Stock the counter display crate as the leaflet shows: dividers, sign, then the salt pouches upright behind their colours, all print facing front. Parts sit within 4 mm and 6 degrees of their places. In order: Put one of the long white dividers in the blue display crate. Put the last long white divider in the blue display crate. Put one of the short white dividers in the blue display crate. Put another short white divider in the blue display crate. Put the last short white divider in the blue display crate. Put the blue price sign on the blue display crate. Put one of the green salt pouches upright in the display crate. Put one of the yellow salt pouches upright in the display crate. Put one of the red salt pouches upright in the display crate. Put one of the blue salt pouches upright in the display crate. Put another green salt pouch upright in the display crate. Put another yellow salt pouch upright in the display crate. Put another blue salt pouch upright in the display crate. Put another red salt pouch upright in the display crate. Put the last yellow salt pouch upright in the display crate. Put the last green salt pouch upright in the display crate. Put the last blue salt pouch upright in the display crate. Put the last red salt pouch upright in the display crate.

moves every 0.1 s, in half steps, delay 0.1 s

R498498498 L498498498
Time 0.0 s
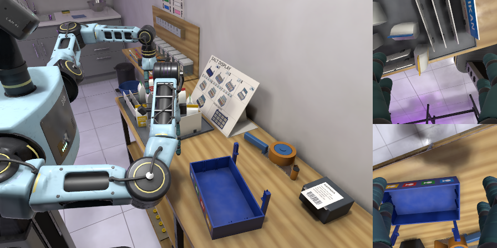C535 R490629408500600500487500599112t519434631i519566631m481566631r481434631e482604338 L463630509500600500513500401112t519566631i519434631m481434631r481566631e386575508

R500500498500502498500
R505500503503504495500
R516498509509510485500e503490495
R533496519515518475500e505484487
R549492530524524464500e507472483
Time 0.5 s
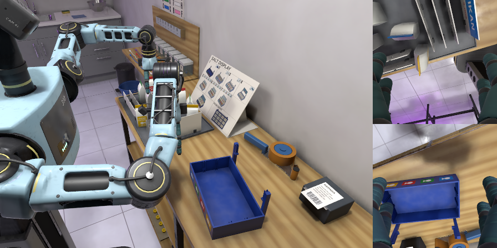C535 R492629409505600503490498600112t519434631i519566631m481566631r481434631e482603337 L463630509500600500513500401112t519566631i519434631m481434631r481566631e386575508

R564484539531528455500e508464481
R576470546544530446500e508460469
R585454552553526439500e507452463
R584436558564520435500e506446460
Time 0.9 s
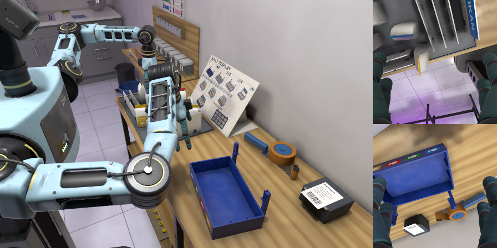C535 R504626417533593519505479598112t519434631i519566631m481566631r481434631e484596333 L463630509500600500513500401112t519566631i519434631m481434631r481566631e386575508

R575418562570508435500e503438454
R555404562576492436500e499432445
R525398560575474442500e494428438 L496498497
R485402554571454451500e489430434
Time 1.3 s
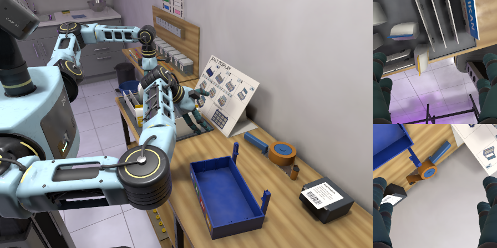C535 R518611429564559549493441580112t519434631i519566631m481566631r481434631e484584324 L463630509500600500513500401112t519566631i519434631m481434631r481566631e386576508

R442412544562434464500e483432433
R405426528550418473500e477438430
R378436510535406480500e473446429
R358446486516400481500e471458431
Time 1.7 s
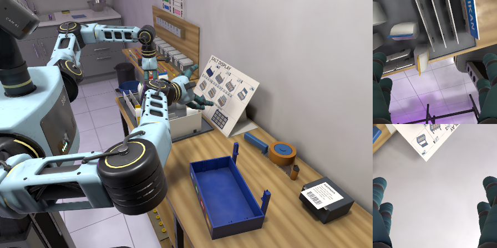C535 R511597438552525582459423549112t519434631i519566631m481566631r481434631e482575316 L463630509500600500513500401112t519566631i519434631m481434631r481566631e386575508

R349466460498398481500e469466431
R351498429478400479500e467474430
R367536400458408477500e466480436
R395568373440418474500e467488440
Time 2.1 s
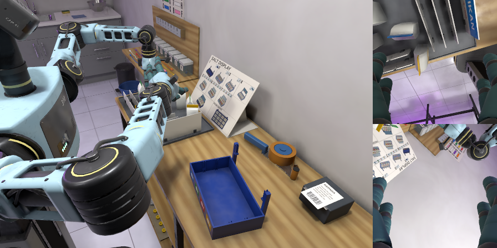C535 R485590433499518598432428513112t519434631i519566631m481566631r481434631e476568303 L463630509500600500513500401112t519566631i519434631m481434631r481566631e386575508

R430586351427432469500e468492445
R466594336417448465500e469494451
R500592327411464464500e470496455
R528582322411480464500e471496462
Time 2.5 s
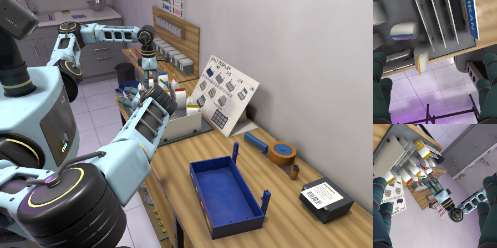C535 R470604409468556576416445505112t519434631i519566631m481566631r481434631e470567292 L463630509500600500513500401112t519566631i519434631m481434631r481566631e386575508

R545564325413492464500e474496468
R554544333419502465500e477498473
R555526348427508467500e480498478
R551512365436512471500e483498482
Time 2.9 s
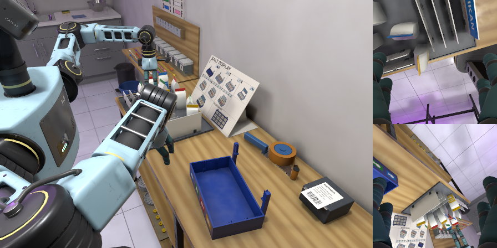C535 R477617378479590537406471519112t519434631i519566631m481566631r481434631e465567284 L463630509500600500513500401112t519566631i519434631m481434631r481566631e386575508

R543502388448512475500e486496487
R532496413459512480500e489496492
R520494439470510486500e495498497
R509496463481506492500
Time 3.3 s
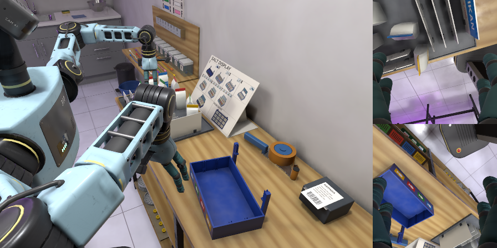C535 R487618355497600506406495533112t519434631i519566631m481566631r481434631e461567280 L463630509500600500513500401112t519566631i519434631m481434631r481566631e386575508

hold
hold
R498498498
hold
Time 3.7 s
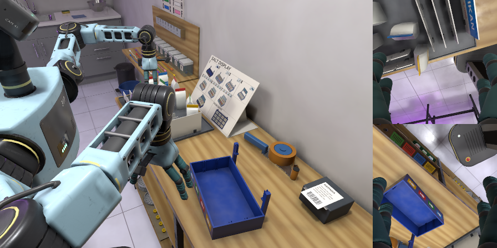C535 R488618352500600500406500535112t519434631i519566631m481566631r481434631e461567280 L463630509500600500513500401112t519566631i519434631m481434631r481566631e386576508

hold
hold
hold
R496500497
hold
hold
R496498497
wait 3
R498500498 L498498498500496500500
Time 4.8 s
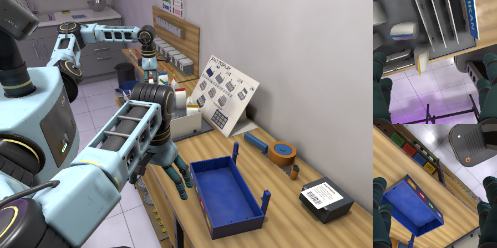C535 R488618352500600500406500535112t519434631i519566631m481566631r481434631e461567280 L463630509500600500513500401112t519566631i519434631m481434631r481566631e386576508

L501500496498486500500
L504502493496470499500e505518505
L507502487492452498500e509530508
L512502480492436500500e514544511
